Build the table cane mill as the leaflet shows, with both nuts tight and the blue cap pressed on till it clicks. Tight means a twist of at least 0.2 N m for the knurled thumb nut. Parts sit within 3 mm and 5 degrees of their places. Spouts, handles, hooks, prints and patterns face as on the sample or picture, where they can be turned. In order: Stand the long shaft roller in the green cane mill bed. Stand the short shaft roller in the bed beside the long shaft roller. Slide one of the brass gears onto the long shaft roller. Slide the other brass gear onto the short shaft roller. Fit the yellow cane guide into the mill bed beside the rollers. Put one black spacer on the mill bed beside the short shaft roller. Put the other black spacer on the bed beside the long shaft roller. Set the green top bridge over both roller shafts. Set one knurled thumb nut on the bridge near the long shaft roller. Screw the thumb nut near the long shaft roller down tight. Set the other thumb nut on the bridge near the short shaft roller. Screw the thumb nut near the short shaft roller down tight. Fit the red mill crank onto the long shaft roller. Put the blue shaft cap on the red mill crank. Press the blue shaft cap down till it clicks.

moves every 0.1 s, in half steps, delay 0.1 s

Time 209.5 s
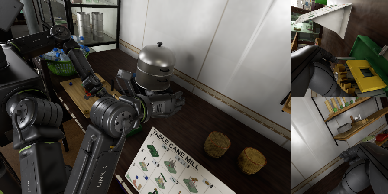C536 R523564344516533593599490486081t513490603i518589604m503590605r489590602l476588586e470613266 L476652422545584532435506576054t513506604i513416605m505464562r492466555l482467549e392575464

L478464566469470490500t500488500i500512500e420524539
L478474568467468490500t499489500i499512500
L478478568467468488500t500498500i500503500
L478478568469468488500t500493500i500507500m500500499
L478478568469468490500t500499500i500502500m500500501
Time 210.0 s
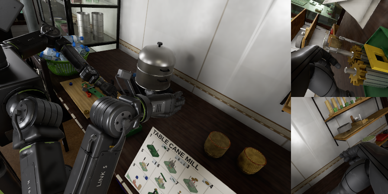C536 R523564344516533593599490486081t513490603i518589604m503590605r489590602l476588586e470613266 L472646437545587521421528554033t513492605i513431605m505464562r492466555l482467549e374582472

L478478568467468490500t500497500i500504500m500500501
L478480568467468490500t500496500i500502500
L476482570469468490500
L476484570469468492500t500496500i500505500m500500499
L478486570470468494500t500499500i500501500
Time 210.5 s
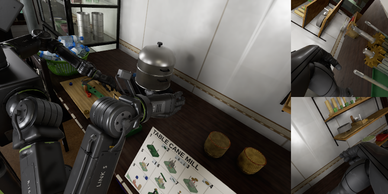C536 R523564344516533593599490486081t513490603i518589604m503590605r489590602l476588586e470613266 L467642452547588511413543524025t513487605i513436605m505464563r492466555l482467549e359589474

L478488568470466494500
L478490568470466496500
L478492568470464498500i500499500
L478494570472464498500
L478496570472464500500
